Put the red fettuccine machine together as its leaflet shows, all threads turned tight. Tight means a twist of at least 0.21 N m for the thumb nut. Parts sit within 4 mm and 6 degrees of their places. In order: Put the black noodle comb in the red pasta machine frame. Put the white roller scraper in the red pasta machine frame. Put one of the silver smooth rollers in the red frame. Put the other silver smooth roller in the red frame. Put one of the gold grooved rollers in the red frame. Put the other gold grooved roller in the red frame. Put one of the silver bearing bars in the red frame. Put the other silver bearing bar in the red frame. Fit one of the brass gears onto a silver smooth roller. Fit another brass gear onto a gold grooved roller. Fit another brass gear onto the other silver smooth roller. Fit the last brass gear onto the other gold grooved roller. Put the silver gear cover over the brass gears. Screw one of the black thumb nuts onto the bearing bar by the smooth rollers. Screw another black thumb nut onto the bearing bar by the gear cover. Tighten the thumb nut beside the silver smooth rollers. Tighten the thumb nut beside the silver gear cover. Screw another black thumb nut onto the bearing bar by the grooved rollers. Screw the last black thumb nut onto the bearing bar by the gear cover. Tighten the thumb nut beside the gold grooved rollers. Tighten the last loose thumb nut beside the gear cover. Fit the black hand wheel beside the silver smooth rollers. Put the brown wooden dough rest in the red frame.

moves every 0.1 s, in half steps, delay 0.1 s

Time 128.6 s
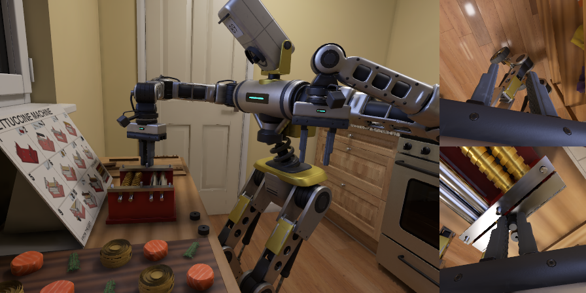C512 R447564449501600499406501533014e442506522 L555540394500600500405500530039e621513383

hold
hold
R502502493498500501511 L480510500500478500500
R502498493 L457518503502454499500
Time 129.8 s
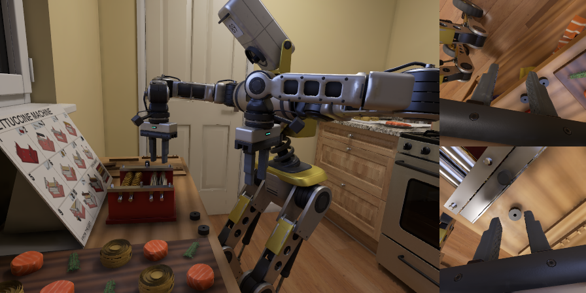C512 R454566463501600500407501537040e441505533 L522556399502600504438504421039e590501369

R513558528500510500500 L421540525499406498500
R507544512500508500500 L419540526497408500500e407496503
R504524505 L421542528496408501500e403500511
L421544528494410499500e404504515
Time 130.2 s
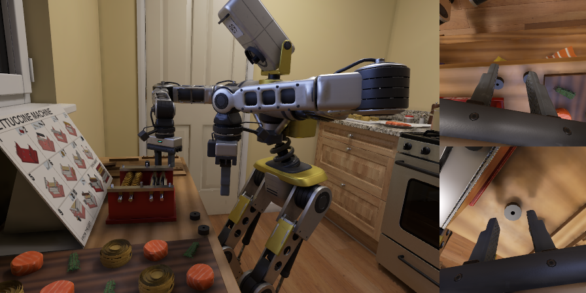C512 R457578469500600500410500544039e441511538 L505565405501600503503503400039e569500368

R500500500 L427546523496416501500e416508519
L436546518497424502500
L457540513497440502500
L478532507498458501500
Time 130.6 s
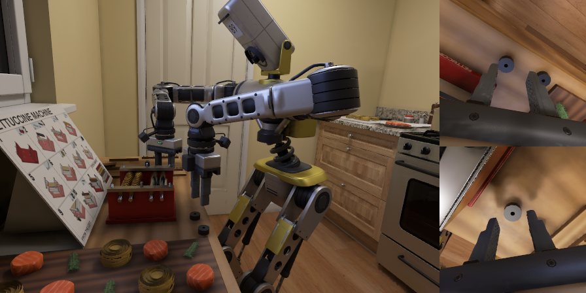C512 R457578469500600500410500544039e441512538 L490574410501600501559500419039e551502372

L493518500498478501500
L499506498500492500500
hold
hold
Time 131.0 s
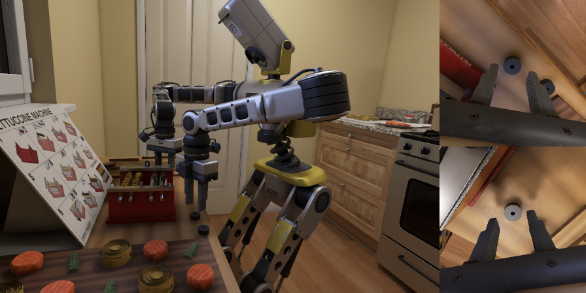C512 R457578469500600500410500544039e441512538 L489578410501600500570500428039e547504373

R500516500 L501514502
R500530500 L500530503500500503500
R500536500 L500536503
R500532500500500503500 L500530500
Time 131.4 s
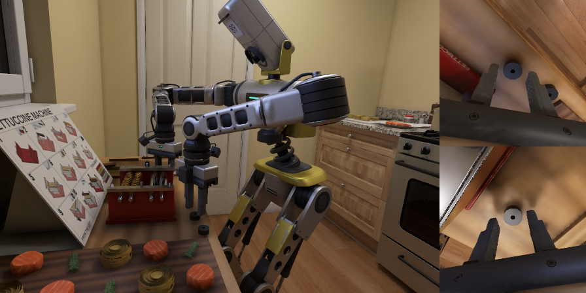C512 R457582469500600500410500544039e441513538 L489582411500600500570500429039e547505373

R500522500 L500522500
R500512500 L500514500
hold
R500502500
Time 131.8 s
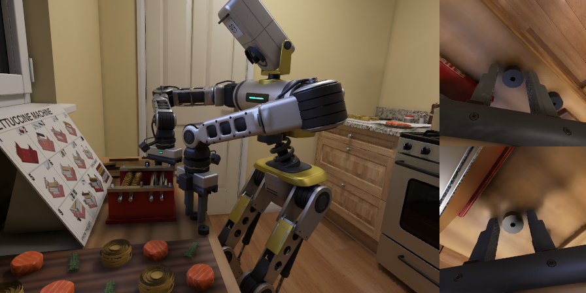C512 R457586469499600500410499544039e441516537 L489586411499600500570500428039e546508373

R500500500500500500461 L500500500500500500460
hold
hold
hold
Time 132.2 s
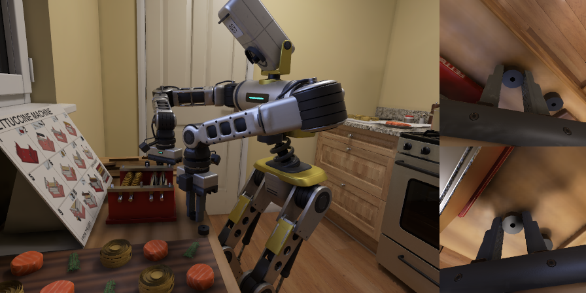C512 R457586469499600500410499544027e441516537 L489586411499600500570500428026e546508373

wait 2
R500486500 L500484500
R500468500e498476501 L500468500
R500454500 L500454500
R498446497 L500446500500496500500
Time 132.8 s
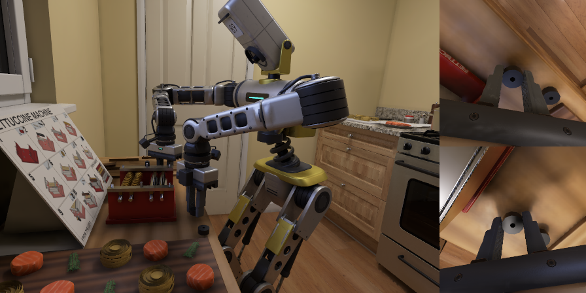C512 R457582469499600500410499544027e441514538 L489582411499600500570500428026e547506373

R486434491502502499500 L494438499502470499500
R470426480503504500500 L489432498502442499500
R454426462504504502500 L480428497500420497500e492460509
R440430448502506503500 L472430496500410497500
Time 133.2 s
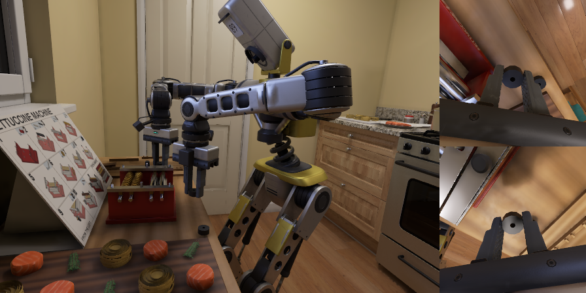C512 R452567465499600501411499545027e441507537 L487568410500600501588501452026e548501373

R433440435501508502500 L464442492500404497500
R433452428498508501500 L457454490500404500500
R440470425497506500500e513484428 L453470488498410501500
R450484428497506500500 L457482490498418501500
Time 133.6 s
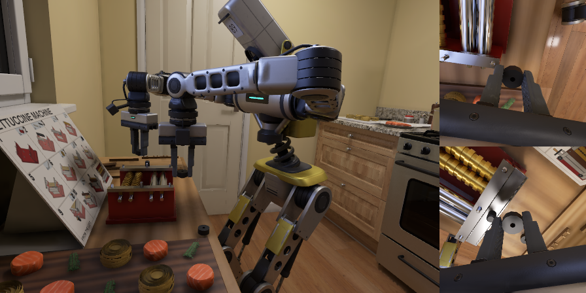C512 R439555451499600502413498550027e442502524 L479556409500600501598500520026e544494376

R464502442497506500500 L467500493498436501500
R478516461497504500500 L479510496500456500500
R489516483 L492510499500476500500
L497504500
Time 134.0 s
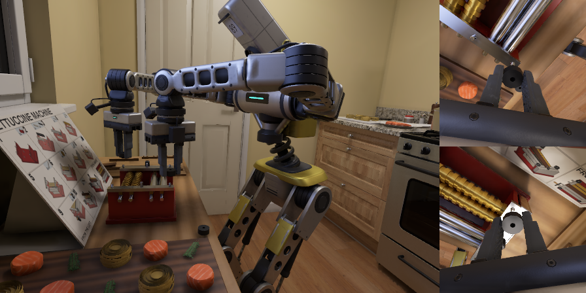C512 R432556440500600500415500553027e445502512 L472556407500600500581500559026e539493379

R500502500
hold
R500502500500498500500 L501502502500498500500
R498512501500490500500 L501512502500488500500
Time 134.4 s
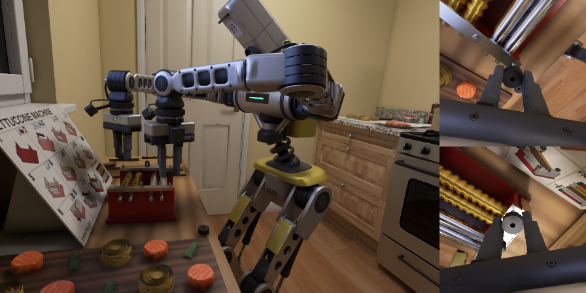C512 R432556440500600500415500553027e445502511 L472556407500600500580500560026e538493379

R498522501500480500500 L501524502500478500500
R498524501500474500500 L498524501500474500500
R500518500498476501500 L498518501500476500500
R500514500498486501500 L500514500500484500500
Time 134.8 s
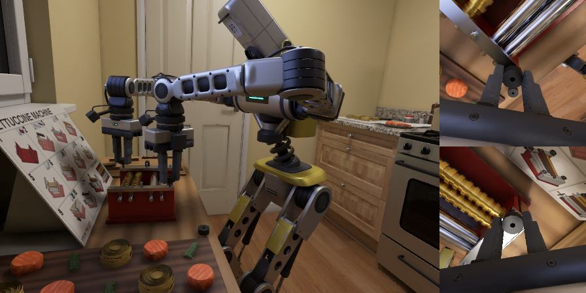C512 R432560440500600500408500540027e445504511 L472560408500600500569500572026e538494379

R500512500500504500500 L502512499500502500500
R500506500500548500500e502496499 L500508500500548500500e500500500
R500506500500594500500 L500506500500594500500
R500506500500616500500 L500506500500618500500
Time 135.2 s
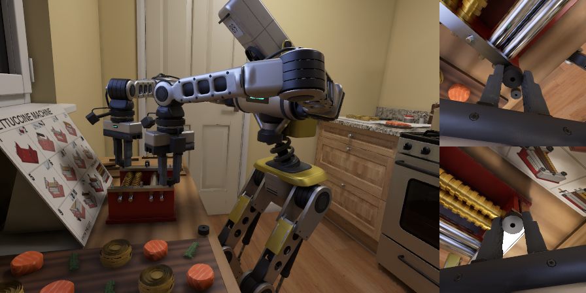C512 R432562440499600499418500557027e445505512 L472562408500600500582500558026e538495379

R500506500500620500500e500498497 L502506499500622500500
R500504500499622498500 L500506500500622500500
R500504500499622498500 L500506500500622500500
R500504500499620498500e500496503 L499506498500622500500
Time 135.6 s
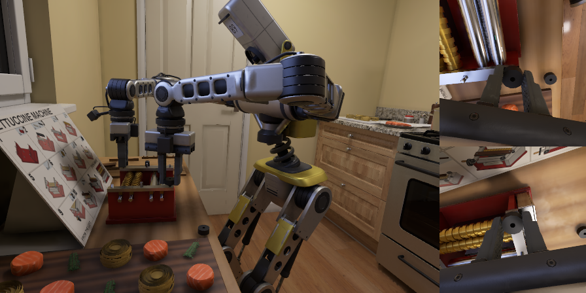C512 R432562440499600500493500600027e445504511 L473562408500600500596500473026e538497378

R500504500500620500500 L499506498500622500500
R500504500500622500500 L499506498500622500500
R500504500499620498500e500498503 L499506498500622500500
R500504500499620498500 L499506498500622500500
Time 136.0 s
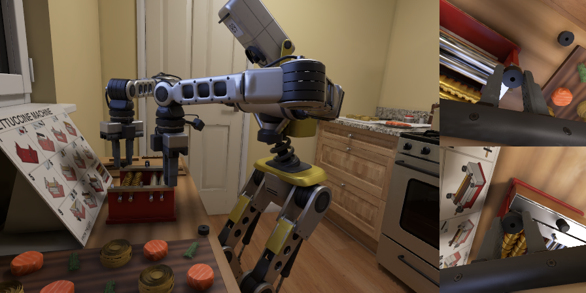C512 R432562440499600500573500568027e445504511 L473562408500600500539500408026e538499378

R500504500500620500500 L499506498500622500500e500502500
R500504500500620500500 L499506498500620500500
R501504502500620500500e500494500 L500506500500622500500
R501504502500620500500 L500506500500622500500
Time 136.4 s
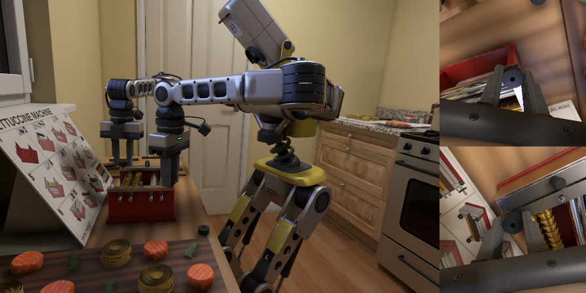C512 R432562440500600500599500485027e445504511 L473562407500600500453500411026e538500378

R501504502500620500500e501492504 L500506500500622500500
R500504500500620500500 L500506500500622500500
R500504500499618498500 L500506500500622500500
R500504500499618498500e500494500 L500504500500622500500
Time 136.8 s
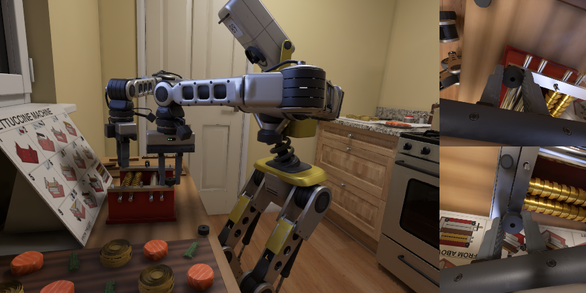C512 R432562440500600500551500414027e445502511 L473562407500600500402500481026e538501378

R500504500500620500500 L500504500500622500500
R500502500500620500500 L500504500500622500500
R500502500500620500500e501494502 L500504500500622500500
R500502500500620500500 L500502500500622500500
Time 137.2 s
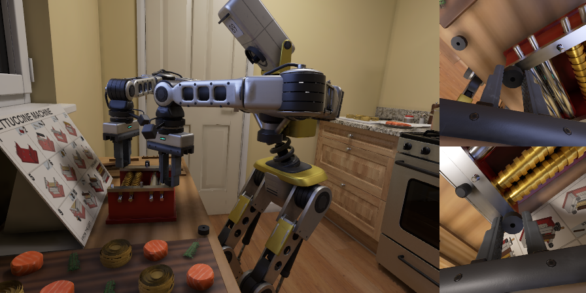C512 R432562440500600500465500406027e446501511 L472562407500600500424500564026e538503377

R500502500500620500500 L500502500500622500500e500500500
R500502500498620501500 L500502500500622500500
R500502500498612501500e501488502 L500502500499612498500
R500502500500570500500 L500502500500570500500
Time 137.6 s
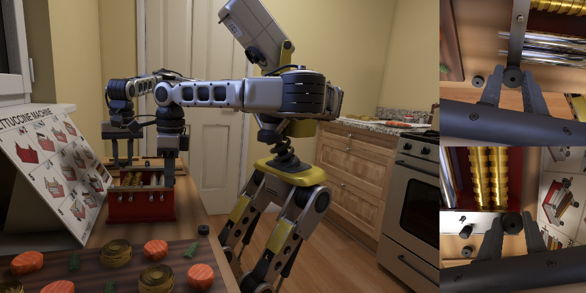C512 R432562440500600500405500468027e446500511 L472562408500600500503500600026e538503377

R500502500500526500500 L500502500500526500500
hold
hold
R500502500500450500510 L502502499500450500510
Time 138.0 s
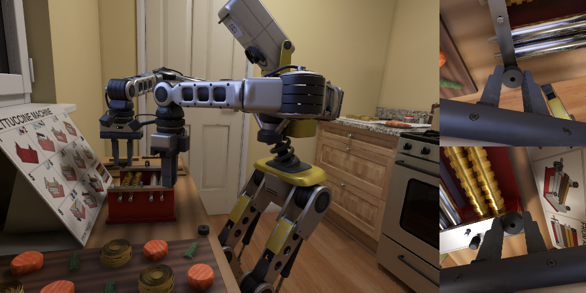C512 R432562440500600500401500489027e446498511 L472562408500600500523500597026e538504377

R500502500500400500507 L502502499500400500508
R500500500500382500500e498506501 L500502500500382500500
R500498500500380500500 L500500500500382500500
R500500500500380500500 L500498500500380500500e497492502
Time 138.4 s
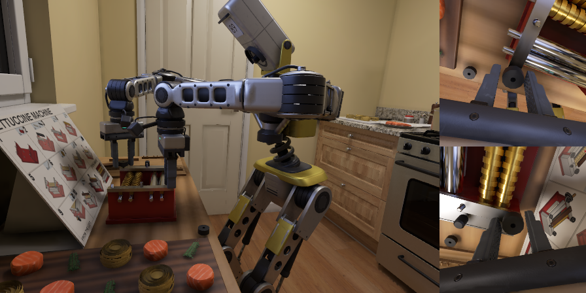C512 R432562441500600500431500428034e446500511 L473562407500600500456500590034e538504377

R500502500500380500500 L500500500500380500500
R498500501500380500500e500502503 L498500501500380500500
R500498500500380500500 L500500500500380500500
R500498500500380500500 L500500500500382500500e498492501
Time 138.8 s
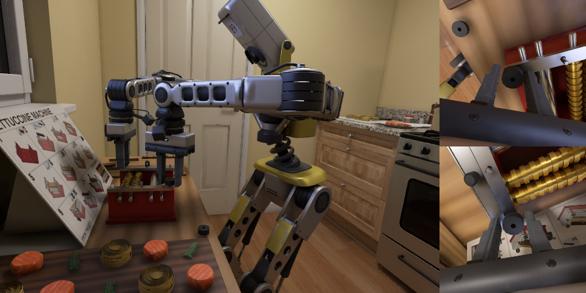C512 R432562441500600500513500401034e445501511 L472562407500600500402500522034e538502378

R500500500500380500500 L500500500500382500500
R500502500500382500500 L500500500500380500500
R500502500501382502500e500506500 L500500500500380500500
R500500500501380502500 L500500500500380500500e503490500
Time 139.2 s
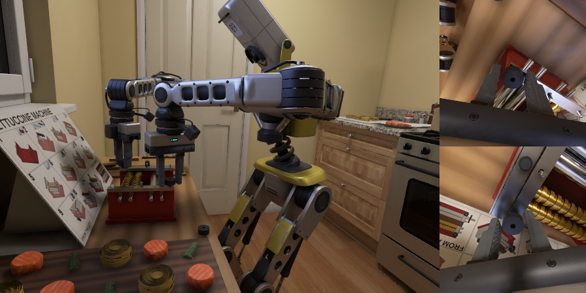C512 R432562441500600500585500447034e445503512 L473562407501600500421500438034e538501378

R500498500500380500500 L500500500500382500500
R500500500500380500500e500502503 L500500500500382500500
R499500498500380500500 L500500500498380501500
R500500497500380500500 L500500500498380501500
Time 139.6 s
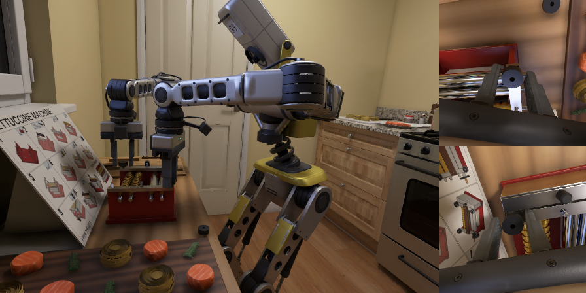C512 R432562441500600500594500534034e445504512 L472562407500600500498500400034e538500378

R500502500500380500500e500500500 L500500500500382500500
R500502503501380502500 L500500500502382499500
R500500500501382502500 L500500500500380500500
R502500499500382500500 L500500500500380500500e500488503
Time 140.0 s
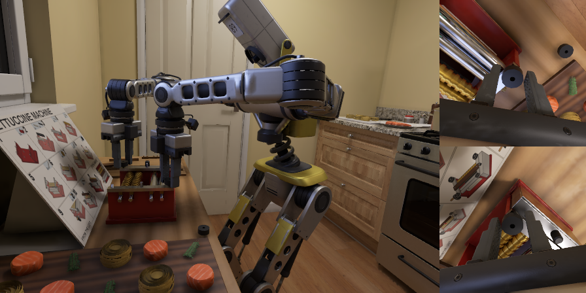C512 R432562441500600500533500594034e445504512 L473562407500600500576500435034e538499378

R500500500500380500500e500502503 L500500500500380500500
R498500501500380500500 L500500500500380500500
R500500500500380500500 L500500500499382498500
R500500500500380500500e500498500 L500500500500382500500
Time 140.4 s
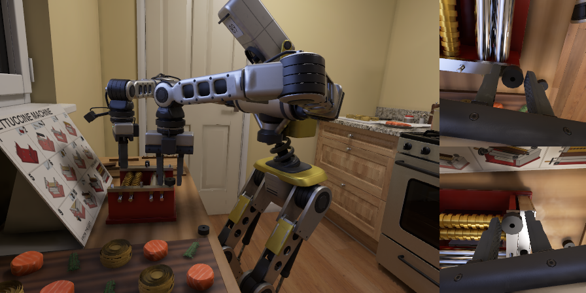C512 R432562441500600500447500585034e445505512 L473562407500600500598500519034e538496378

R500500500500396500466 L500500500500396500466
R500498500500480500500 L500500500500478500500
R500500500500568500500 L500500500500568500500
R500500500500612500500e500496500 L500500500500612500500e499506498
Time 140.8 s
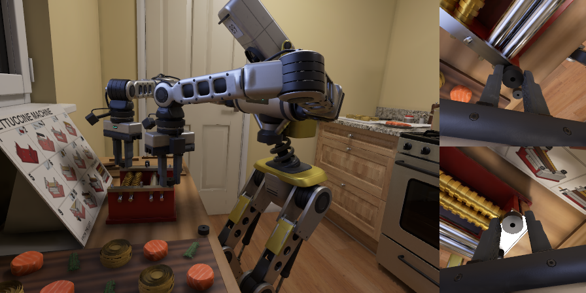C512 R432562441500600500419500558034e445505512 L473562407500600500583500555026e538496379

R500502500500620500500 L500500500500620500500
R500500500500620500500 L500500500500620500500
R500500500500620500500e501492502 L500500500500620500500
R500500500500620500500 L500500500500620500500
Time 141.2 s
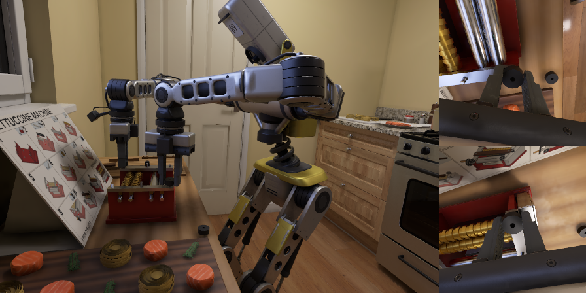C512 R432562440500600500494500600025e445505512 L472562407500600500596500471026e538497378

R500500500500618500500 L500500500500620500500e500500500
R500500500500618500500 L500500500500620500500
R500500500500620500500 L500500500500620500500
R500500500500620500500e501498504 L500500500500620500500
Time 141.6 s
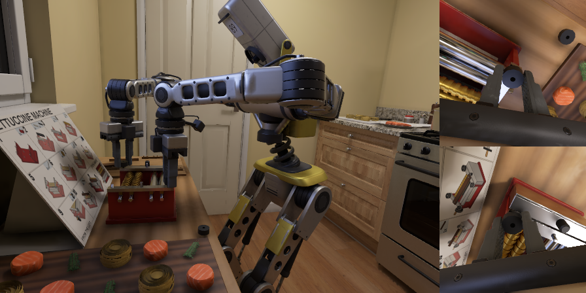C512 R432562440500600500573500568025e445504511 L472562407500600500537500407026e538498378

R500500500500620500500 L500500500500620500500
R500500500500620500500e501492502 L500498500500620500500
R500500500500620500500 L500498500500620500500
R501500502500620500500 L500498500500620500500
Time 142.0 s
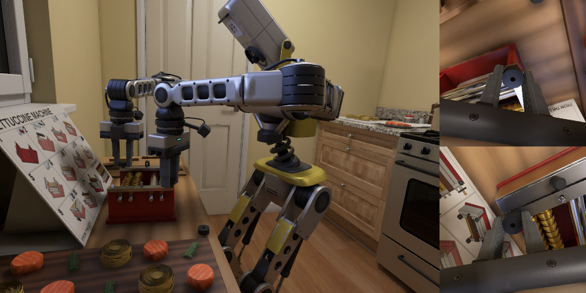C512 R432562440500600500599500486025e445503511 L472562408500600500451500413026e538500378

R501500502498620501500e500492503 L500498500500620500500
R501500502498620501500 L500498500500620500500
R500500500500620500500 L502498499500620500500
R501500502499620498500e500494500 L500498500500620500500e500498500
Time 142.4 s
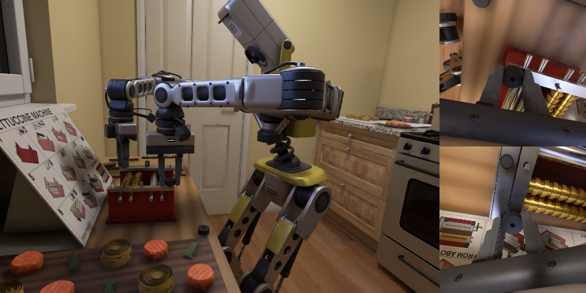C512 R432562440500600500551500414025e445502511 L472562408500600500401500484026e538502378

R501500502498620501500 L500498500500620500500
R501500502500620500500 L500498500500620500500
R500500500499620498500e501492502 L499498498500620500500
R500500500500620500500 L499498498500620500500
